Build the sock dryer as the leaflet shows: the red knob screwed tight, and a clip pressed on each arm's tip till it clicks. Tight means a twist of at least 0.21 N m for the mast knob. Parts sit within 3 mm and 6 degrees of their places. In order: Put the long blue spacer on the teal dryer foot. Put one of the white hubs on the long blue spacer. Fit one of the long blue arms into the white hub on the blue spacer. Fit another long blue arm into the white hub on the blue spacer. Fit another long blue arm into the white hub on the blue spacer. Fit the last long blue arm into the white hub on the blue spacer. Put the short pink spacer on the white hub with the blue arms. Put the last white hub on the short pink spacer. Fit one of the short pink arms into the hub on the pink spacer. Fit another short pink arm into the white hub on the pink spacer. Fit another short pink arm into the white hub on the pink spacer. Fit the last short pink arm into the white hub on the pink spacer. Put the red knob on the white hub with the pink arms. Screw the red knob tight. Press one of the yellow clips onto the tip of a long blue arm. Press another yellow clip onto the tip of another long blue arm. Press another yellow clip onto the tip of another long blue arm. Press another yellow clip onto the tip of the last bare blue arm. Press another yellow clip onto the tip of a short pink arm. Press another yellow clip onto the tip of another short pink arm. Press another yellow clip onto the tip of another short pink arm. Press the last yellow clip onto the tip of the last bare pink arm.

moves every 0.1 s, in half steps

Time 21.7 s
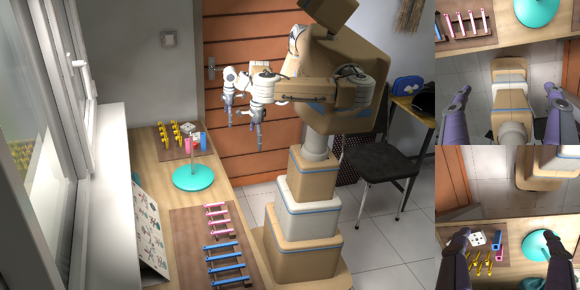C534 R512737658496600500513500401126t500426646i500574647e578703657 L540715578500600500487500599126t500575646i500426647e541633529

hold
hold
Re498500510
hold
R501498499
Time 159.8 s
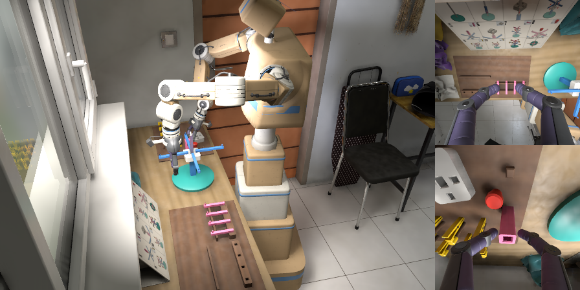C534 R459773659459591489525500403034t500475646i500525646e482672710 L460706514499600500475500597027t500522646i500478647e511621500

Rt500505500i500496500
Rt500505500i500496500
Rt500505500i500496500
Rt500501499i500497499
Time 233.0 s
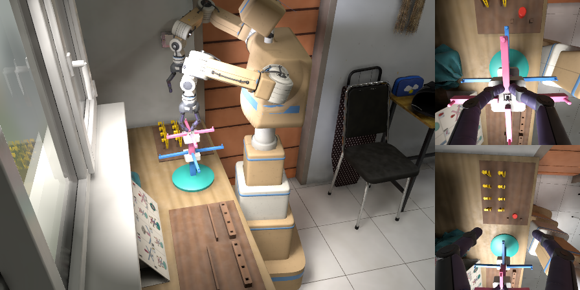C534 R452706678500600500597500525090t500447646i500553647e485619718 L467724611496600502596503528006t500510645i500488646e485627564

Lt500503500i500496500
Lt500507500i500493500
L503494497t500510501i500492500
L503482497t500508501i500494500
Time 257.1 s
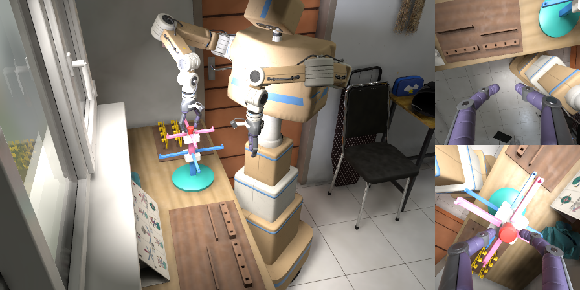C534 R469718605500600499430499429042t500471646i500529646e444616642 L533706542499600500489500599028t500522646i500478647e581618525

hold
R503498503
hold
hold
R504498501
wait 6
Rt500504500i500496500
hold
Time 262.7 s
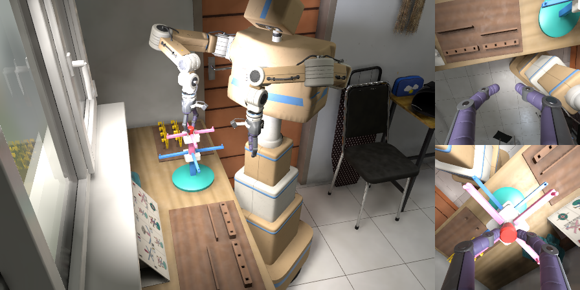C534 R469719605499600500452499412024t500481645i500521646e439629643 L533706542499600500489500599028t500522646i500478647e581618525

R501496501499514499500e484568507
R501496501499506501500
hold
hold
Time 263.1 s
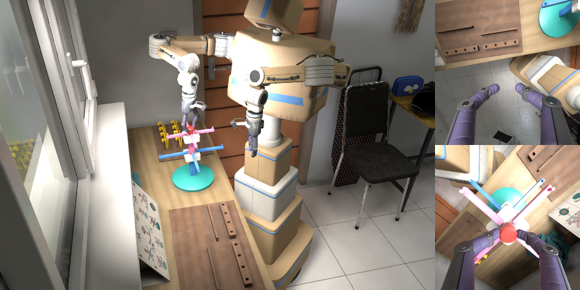C534 R469719605500600499446499416024t500480645i500521646e437637644 L533706542499600500489500599028t500522646i500478647e581617525

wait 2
R501496501500500500500t500528486i500459477
Rt500513495i500479493
R501494501t500499500i500500501
Rt500497500i500502500
Rt500496500i500504500
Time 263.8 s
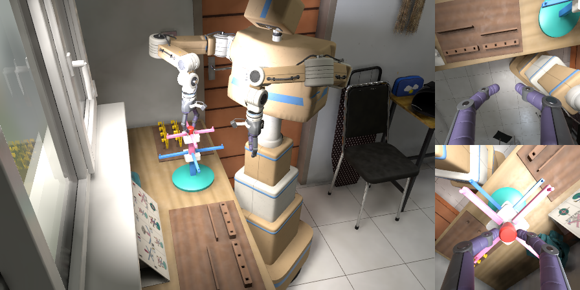C534 R468719605500600499446499416029t500478645i500523647e437637644 L533706542499600500489500599028t500522646i500478647e581617525

R503498503500496500500t500494500i500506499
R504498501500476500500t500494500i500506500e504482499
R504498501500452500500i500503500e509464497
R504498501501424501500t500498501e513446493
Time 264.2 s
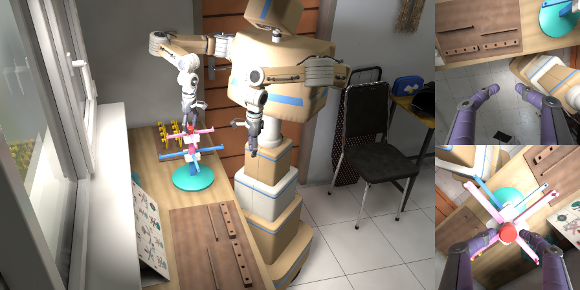C534 R469719605500600499462499408041t500471645i500529646e438633644 L533706542499600500489500599028t500522646i500478647e581618525

R504496501501402501500e514444492
R503496500500390500500
R501496501500388500500e506484500
R501498501500388500500
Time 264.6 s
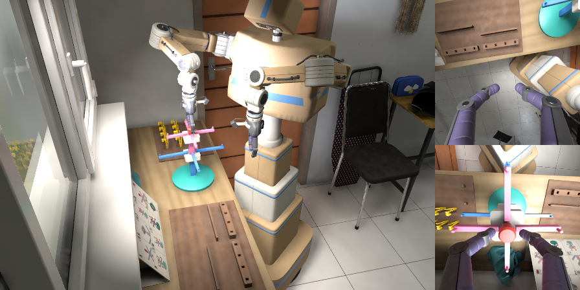C534 R469719605500600499534499406042t500470646i500529646e440626643 L533706542499600500489500599028t500522646i500478647e581618525

R503498500501386501500
R504498501501386501500
R503498503501386501500e503492497
R501496501500386500500
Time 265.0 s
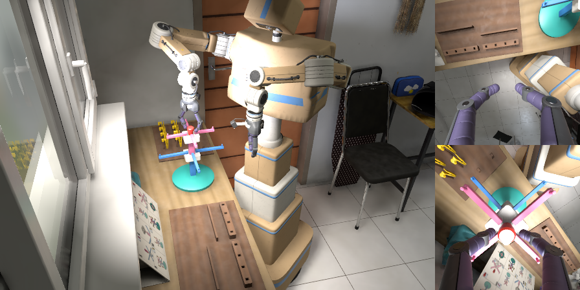C534 R469719605500600500592500461042t500470646i500529646e440625643 L533706542499600500489500599028t500522646i500478647e581618525

R503496500499388501500
R501496501500386503500
R501498501501386501500
R503498500501386501500
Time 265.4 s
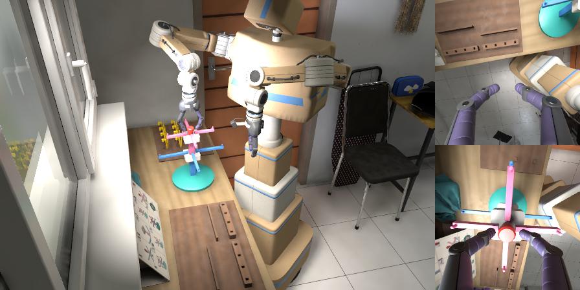C534 R468719605500600499592501540042t500470646i500529646e440624643 L533706542499600500489500599028t500522646i500478647e581618525

R503498500500386500500
R503496503500388500500
R503496503500388503500
R503496500500386503500e506490494
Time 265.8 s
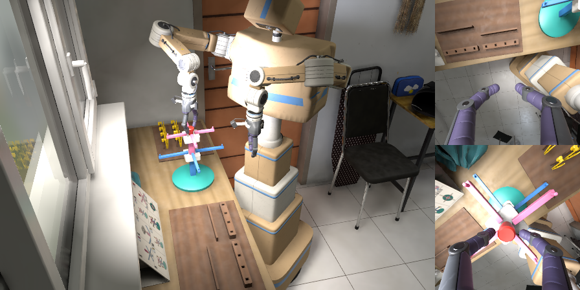C534 R468719605500600499534501594042t500470646i500529646e440624643 L533706542499600500489500599028t500522646i500478647e581618525

R503496500500386500500
R503496500500388500500
R501498501501388501500
R501498501500388503500e506492494
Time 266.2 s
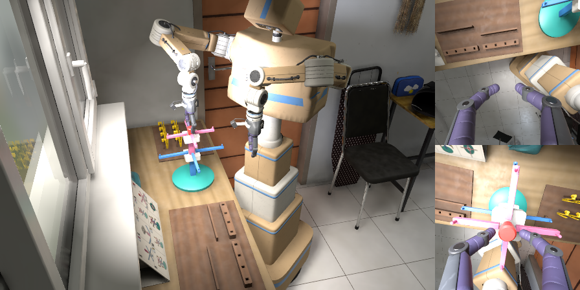C534 R468719605500600500454500589042t500470646i500529646e441622643 L533706542499600500489500599028t500522646i500478647e581618525

R503498503500388500500
R504496501500388500500
R503496500500386500500e503492497
R503496500501386501500
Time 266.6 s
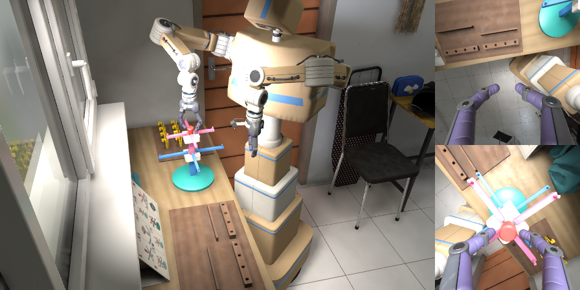C534 R468719605500600499404500528042t500470646i500529646e442620643 L533706542499600500489500599028t500522646i500478647e581618525

R503498500501388501500
R501498501500390500500
R501496501500392500500
R503496503500418500500e504492499
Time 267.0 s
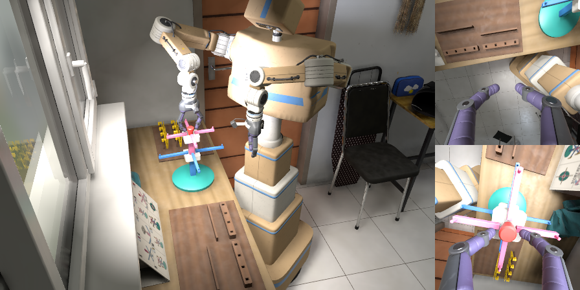C534 R468719605500600499413499450042t500470646i500529646e442619642 L533706542499600500489500599028t500522646i500478647e581618525

R504498501500450500500e513482493
R506500500500466500500e544436477
R503496500500478500500e556424474
R500492500499490501500
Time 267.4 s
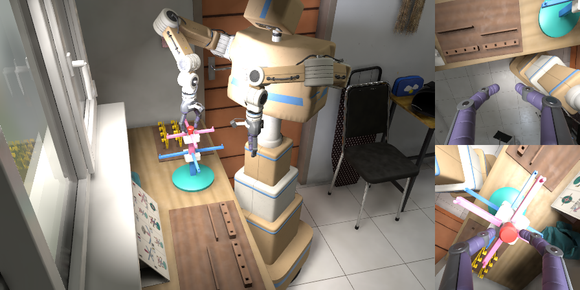C534 R468719605499600500431499428042t500470646i500529646e449609639 L533706542499600500489500599028t500522646i500478647e581618525

hold
hold
R500498503
hold
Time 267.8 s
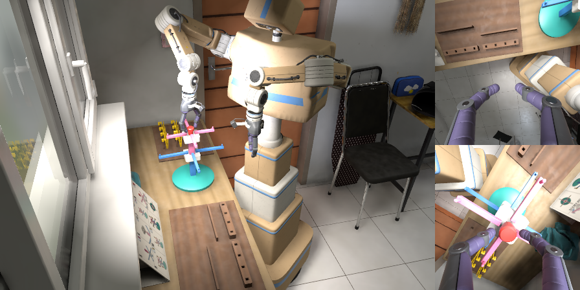C534 R468719605500600499432499427042t500470646i500529646e450608639 L533706542499600500489500599028t500522646i500478647e581618525

R503498503
Re506494494
R501498501
hold
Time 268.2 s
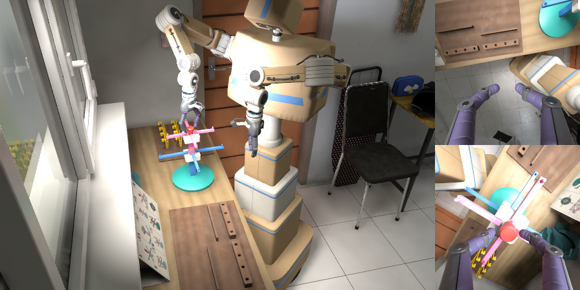C534 R468719605499600499432499427042t500470646i500529646e451607638 L533706542499600500489500599028t500522646i500478647e581617525

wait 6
Rt500502500
Rt500506500i500496501
hold
Rt500506500i500495500
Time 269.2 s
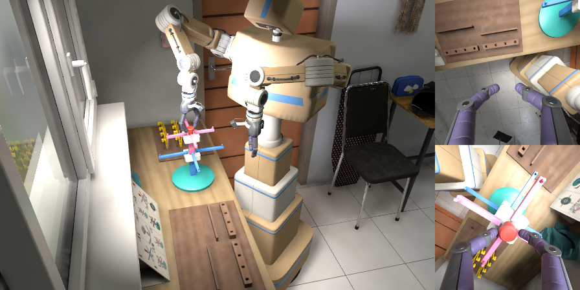C534 R468719605500600499432499427035t500475646i500526647e451607638 L533706542499600500489500599028t500522646i500478647e581618525

Rt500506500i500494500
Rt500506500i500494500
Rt500502499i500498499
Rt500515494i500479492
Rt500527487i500463480
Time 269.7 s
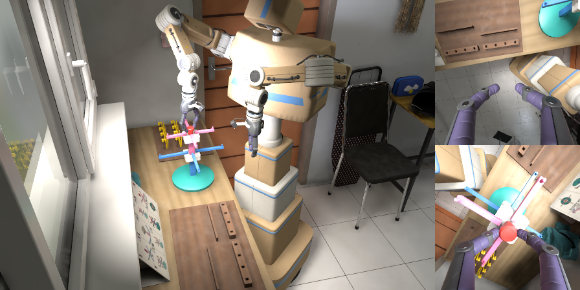C534 R468719605500600499432499427028t500479646i500523647e451607638 L533706542499600500489500599028t500522646i500478647e581618525

R501496501t500534481i500454471
Rt500533482i500455472
R503496500500514500500e494508503
R503496500500538500500t500527487i500462480e482522507
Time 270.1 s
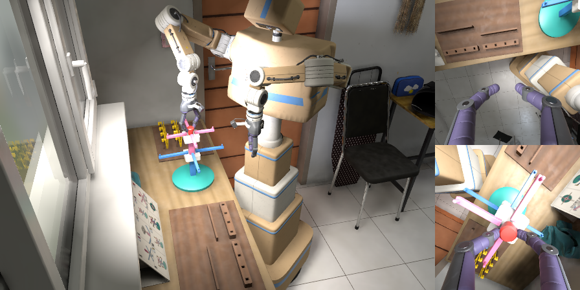C534 R468719605500600499427499432025t500480645i500521646e450608639 L533706542499600500489500599028t500522646i500478647e581618525

R503494500500566500500t500521491i500469486e466542514
R503496500500592500500t500519493i500473489e457558516
R503496500499608499500t500516494i500477491
R503496500499614499500t500520492i500473488
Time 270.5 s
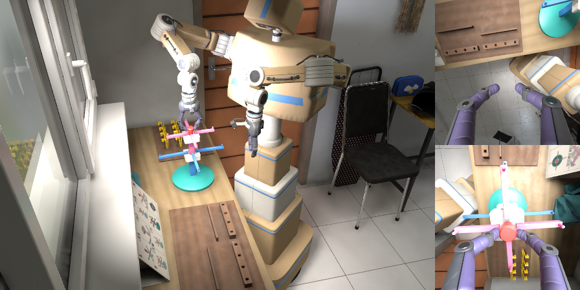C534 R468719605500600499400500491026t500479646i500521646e444617642 L533706542499600500489500599028t500522646i500478647e581618525

R503496500500610500500t500523490i500468486
R503496500500614500500t500526488i500464482
R503496500500614500500t500529485i500460478
R503496500500612500500t500532483i500457475
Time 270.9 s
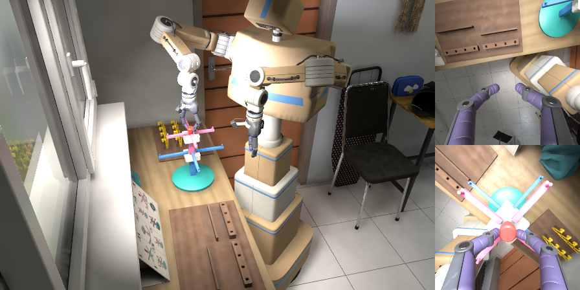C534 R469719605500600500425500566025t500480646i500521646e442619642 L533706542499600500489500599028t500522646i500478647e581618525

R503496500500614500500t500533482i500455473e499504499
R501496501499614501500
R501496501499612501500
R501496501499614499500
